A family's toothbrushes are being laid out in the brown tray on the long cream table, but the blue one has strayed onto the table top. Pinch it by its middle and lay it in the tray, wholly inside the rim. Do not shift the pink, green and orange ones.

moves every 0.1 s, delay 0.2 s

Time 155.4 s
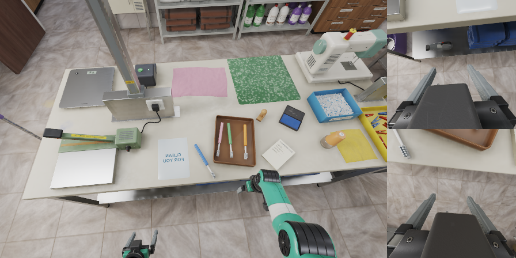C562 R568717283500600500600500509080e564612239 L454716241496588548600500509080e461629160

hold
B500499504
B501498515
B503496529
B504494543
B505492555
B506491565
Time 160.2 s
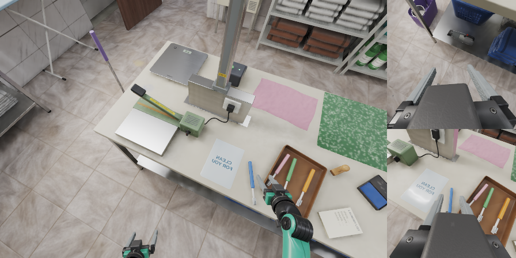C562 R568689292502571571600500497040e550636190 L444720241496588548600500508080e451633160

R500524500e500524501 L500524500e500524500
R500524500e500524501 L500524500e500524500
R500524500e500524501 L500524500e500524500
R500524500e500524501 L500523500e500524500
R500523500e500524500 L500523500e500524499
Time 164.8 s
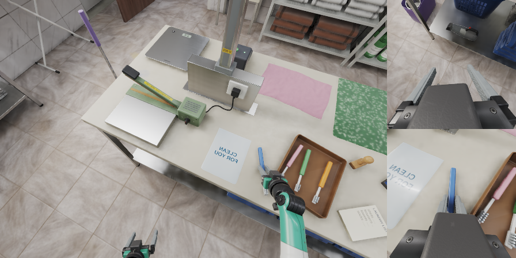C562 R578694306503574567600500496015e561627209 L450714240495588548600500510080e458627159

hold
R499495500
R500488500
R501479500
R503476500
R506477499500502500500
R512481499500504500500
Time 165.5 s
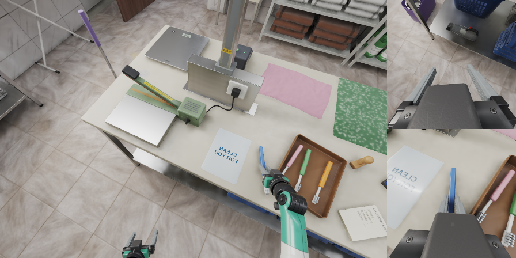C562 R578690306503574567600500496015e560627208 L450714240495588548600500510080e458627159

R524487498500507500500
R536492497500510500500
R549495496500514500500
R557498495500517500500
R562499494500518500500
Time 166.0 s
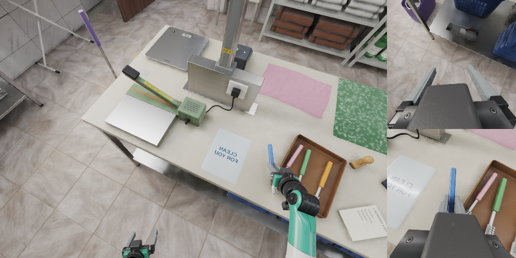C562 R588682305509574566599500486015e562627208 L450714240495588548600500510080e458627159

R563499494500518499500
R563498494500519499500
R562498494500518499500
R555498494500516500500
R546499495500514500500
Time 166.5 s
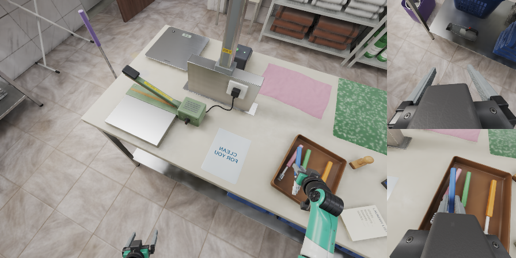C562 R613682303525574562592500462015e568625212 L450714240496588548600500509080e458627159

R533499496500510500500
R522499498500507500500
R512500498
hold
R501500500
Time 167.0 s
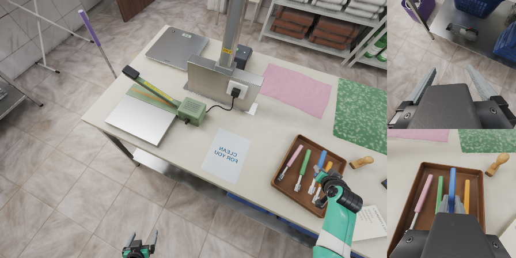C562 R633681301537574556583501444015e576621218 L450714240495588548600500510080e458627159

hold
hold
hold
R498509498
R497518497
R497526497500499500500
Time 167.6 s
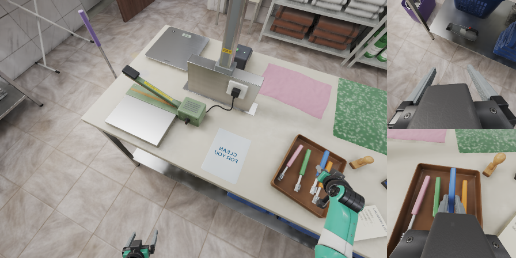C562 R634681301537574555582501443015e576621219 L450714240495588548600500510080e458627159

R499527498
R500521499
R500514499
R500507500
hold
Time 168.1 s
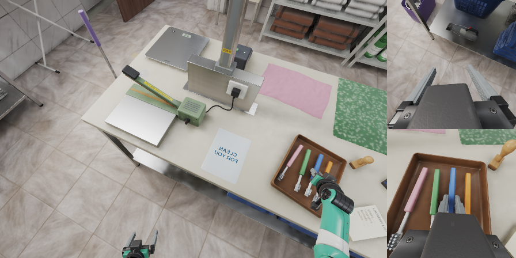C562 R633692300537574556583501444015e578619221 L450714240495588548600500510080e458627159

hold
hold
R500500500499500500511
hold
hold
hold
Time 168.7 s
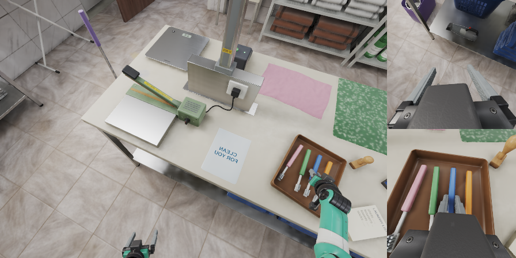C562 R633693300537574555583500444019e579618222 L450714240495588548600500510080e458627159

R500498500
R499490500
R499480498501500499500
R496469494502500499500
R493464490503500498530
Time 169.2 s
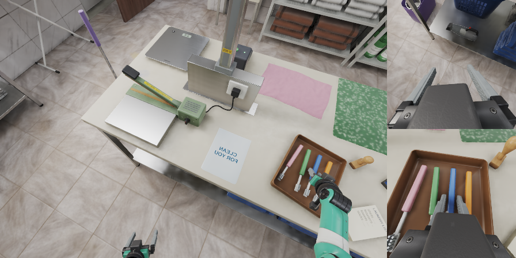C562 R633692300537575555583500444026e578619221 L450714240495588548600500510080e458627159

R491465487503500498500
R490471486503500498540
R491479488503500498540
R494487491503500498534
R496494495
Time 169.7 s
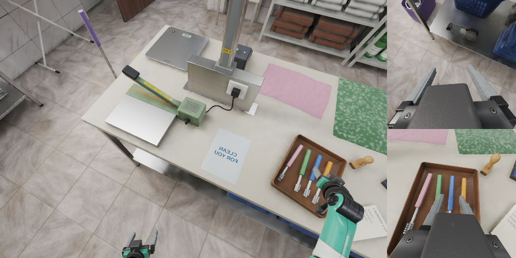C562 R630676295539571558583500444054e569626209 L450714240495588548600500510080e458627159

R499497498
hold
hold
hold
hold
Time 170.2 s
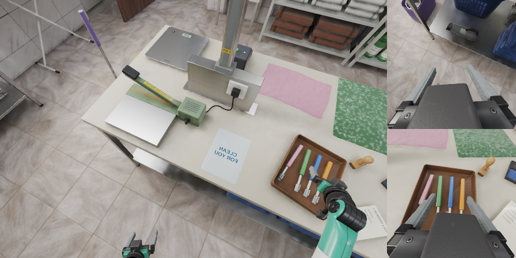C562 R628674293540569560583500444080e568627207 L450714240495588548600500510080e458627159

hold
hold
hold
hold
hold
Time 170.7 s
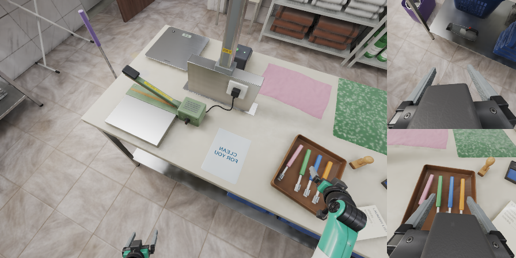C562 R628674293540569560583500444080e568627207 L450714240495588548600500510080e458627159

hold
hold
hold
hold
hold
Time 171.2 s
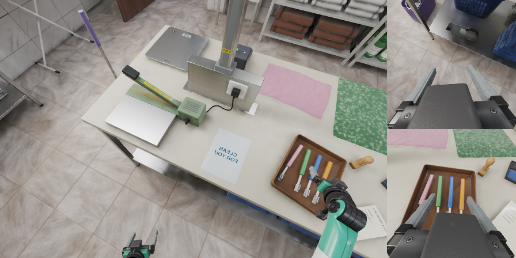C562 R628674293540569560583500444080e568627207 L450714240495588548600500510080e458627159

done
